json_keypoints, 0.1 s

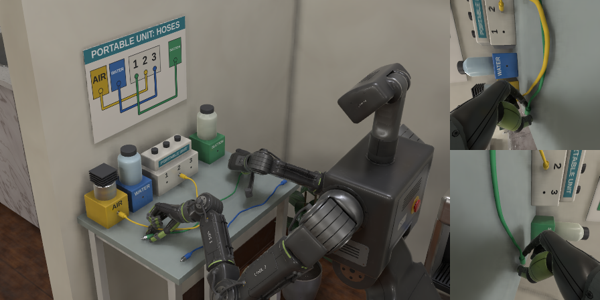R 574 -256 861, 18 -73 -66, 98 21 4, 11, tips 13 28 125, 15 64 126, 7 43 74, -10 40 66, -21 39 60. L 592 206 861, 38 65 -65, -88 48 -3, 8, tips 13 -30 125, 15 -63 125, 7 -43 74, -10 -40 66, -21 -39 59. Base. Camera -345 1144 1935, 50 -70 -51, -81 -59 1
{"right": {"points": [552.5, -168.8, 940.5, 559.2, -259.7, 860.9, 589.1, -253.3, 862.0], "thumb": [12.7, 28.0, 124.8], "index": [14.9, 64.0, 126.1], "middle": [6.5, 43.2, 74.0], "ring": [-9.9, 40.0, 66.0], "little": [-21.1, 39.5, 59.6]}, "left": {"points": [546.1, 127.2, 939.9, 579.6, 212.4, 861.0, 604.3, 198.8, 861.9], "thumb": [13.1, -29.7, 124.7], "index": [15.2, -62.5, 125.5], "middle": [6.6, -43.3, 73.9], "ring": [-9.8, -40.4, 66.0], "little": [-21.0, -39.0, 59.4]}, "base": [0.0, 0.0, 0.000]}

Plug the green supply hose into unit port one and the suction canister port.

{"right": {"points": [552.5, -169.5, 938.4, 563.9, -259.1, 858.8, 584.1, -254.8, 859.5], "thumb": [14.7, 34.0, 123.9], "index": [16.0, 56.2, 125.6], "middle": [6.4, 43.7, 73.8], "ring": [-9.9, 39.9, 65.8], "little": [-21.7, 39.5, 59.0]}, "left": {"points": [546.3, 127.7, 937.3, 583.1, 210.8, 858.3, 600.6, 201.2, 858.8], "thumb": [15.1, -35.8, 124.7], "index": [16.3, -57.1, 125.6], "middle": [6.6, -43.4, 74.0], "ring": [-9.8, -40.5, 66.0], "little": [-20.8, -39.0, 59.4]}}
